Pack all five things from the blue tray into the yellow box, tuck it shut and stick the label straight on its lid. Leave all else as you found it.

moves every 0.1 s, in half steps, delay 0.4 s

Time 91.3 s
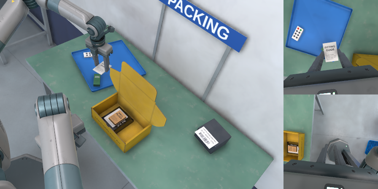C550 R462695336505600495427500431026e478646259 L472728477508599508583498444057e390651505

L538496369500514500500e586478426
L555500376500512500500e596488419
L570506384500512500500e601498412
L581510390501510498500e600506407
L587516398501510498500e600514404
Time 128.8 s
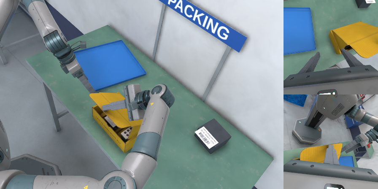C550 R484701395426563522476443579000e503667301 L464719439542590494542474413095e379641504

L627510461450562460500e616658484
L622516446453562457500e633650458
Re502506504 L609522430457560458500e642644435
L592526420463554460500e638642418
L563528417474540472500e611614422
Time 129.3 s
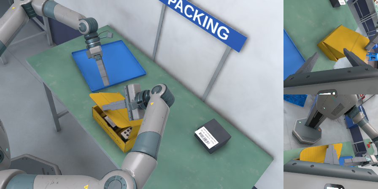C550 R484701395426563522476443579000e503667301 L485719444536572441503436424110e383675517

L536528420485524484500
L519524432
L508520444498502496500
L500514460506500490500
R495498496 L495510475513500485500
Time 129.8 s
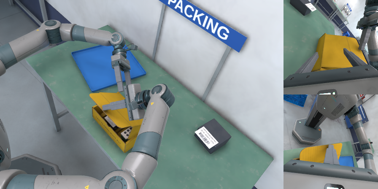C550 R485701395426563522476443579000e503667301 L507723432521542412458423453110e409703506

R486494483 L492504488512500486500
R475490468e493492471
R470490458 L497500497
R471498460
R476516469
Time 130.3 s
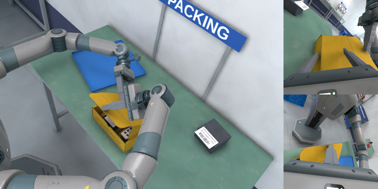C550 R484701395426563522476443579000e503667301 L510728421520541411451426455110e414709502

R483530480
R488528490
hold
hold
hold
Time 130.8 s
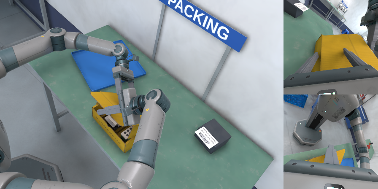C550 R480701388426563523476443579000e502666293 L510728421521543412449429452110e413708502

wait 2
R502504504501500498500
R506512508503502497500
R506522508505502494500
R505530507508502491500
R505544507510500488500
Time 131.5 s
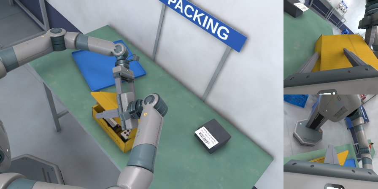C550 R479705387426563522476443579000e502668291 L510728421521543412449428453110e414708502

R506552508513500485500
R508558509517500483500
R509560511521500478500
R513560516525500474500e498522472
R519556521527500471500
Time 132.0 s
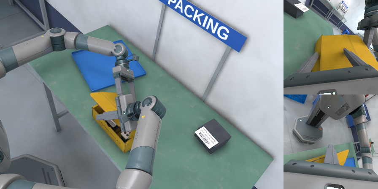C550 R479709388429566525473441577000e502670289 L510728421522543413448429452111e414708502

R522552527530500468500
R525546529533500465500
R528540532532500462500
R532532533532500462500
R531526532532500462500
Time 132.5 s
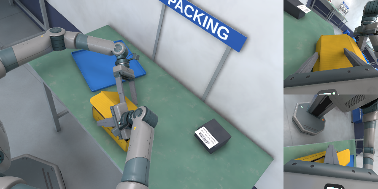C550 R480720388440572536463436567000e501674282 L511728423524543413449429451112e413708503

R529518530530500465500
R526508528526500470500
R525498526522500474500
R520492522517500480500
R516490519512500486500
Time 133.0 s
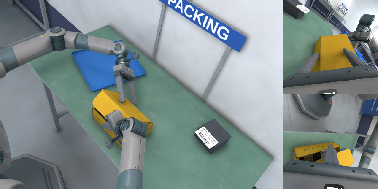C550 R485730393458574552447433553000e499679274 L511726422523541412450427453111e413708503

R512488513
hold
hold
hold
R508488509496500505500 L489516488508506497500
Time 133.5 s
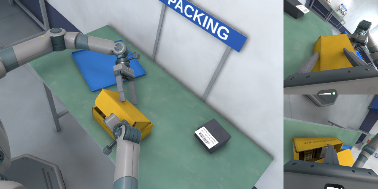C550 R489732397470572563437436543000e498682270 L511726422522540411451426454110e413708502

R509490511490500512500 L489516488506508500500
R507494511483500517500e517484548 L494510492504506501500
R507496511480500520500 L497508495503504503500
R505494510482500518500 L497508497502502501500
R506494508484500515500
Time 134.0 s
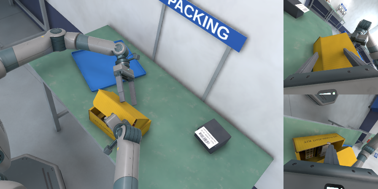C550 R490732397471571564436436543000e498682270 L510727422522540411451426455110e413709502

R503494505491500511500 L497508497503500500500
R503494503495500506500
hold
hold
hold
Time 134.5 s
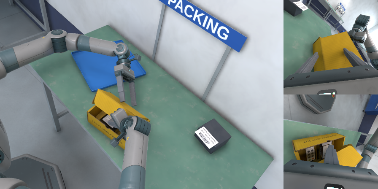C550 R491732399461575554445434551000e501680278 L510727422519538410452423457111e415710501

R497492500503500497500 L494506492507502495500
R491492498504500495500 L488508487508502494500
R485490495507500495500 L483508480512502489500e494484508
R481490494508500494500 L480510478516502487500e489486509
R480488496511500493500 L480514480520500483500e487484512
R483488499512500492500 L483518483522500480500e487482512
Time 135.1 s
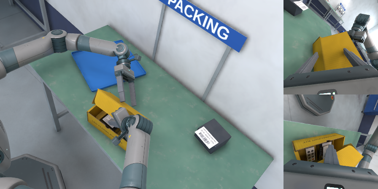C550 R491732399459575552446434552000e502680280 L510727421519538410452423457111e415710501

R487488500512500492500 L486520486524502478500
R490490499511500491500 L488516487524502475500
R492490501509500492500 L488516490524502475500
L488514490522500477500
R493494499 L489512491522500477500
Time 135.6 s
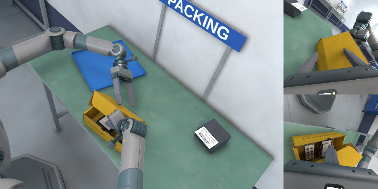C550 R488732397462573556444433549000e500680275 L508727419522543413447430452110e412707504

R494494495 L489514491521500478500
R494494495501500498500 L492512494517502483500
R497494497
hold
hold
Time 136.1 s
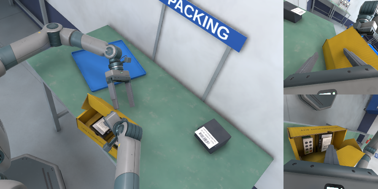C550 R486731397465572560441433545000e499681272 L506730417529551419437446443110e409704506

hold
R487496484 L495506496
R475496468
R465494455 L495504496
R462494449 L495502496
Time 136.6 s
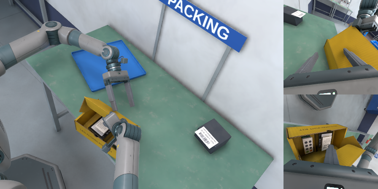C550 R486731397465572560440434545000e499681271 L506730417532554422434453441110e408702507

R457494445
R453496444 L495502496504500498500
R449498443e469504444
R449500446e469504447
R455512457e475508458 L498500499
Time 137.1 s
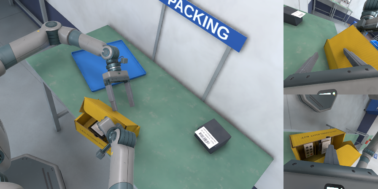C550 R481730389466572561440434545000e496681265 L505730417532554422434454441110e408702507

R465528470e485516471
R475546486e496518489
R484554497
R490542502
R493522502500500500500
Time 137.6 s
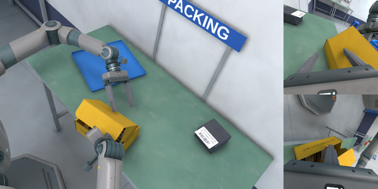C550 R472731379466572561440433545000e489682253 L505730416532555423434455440110e408702507

hold
R497500500
hold
hold
hold
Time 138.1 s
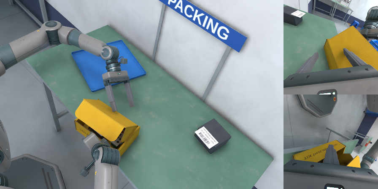C550 R469739378465572561441433545000e489686252 L505730416532555423434454440110e408702507

hold
R499498502
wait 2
R496512507513500490500
R494524516527500481500
R495530522532500478500
R499526526531500479500
R504516527520502486500 L504500501501502498500
R511508528512504492500 L509500502
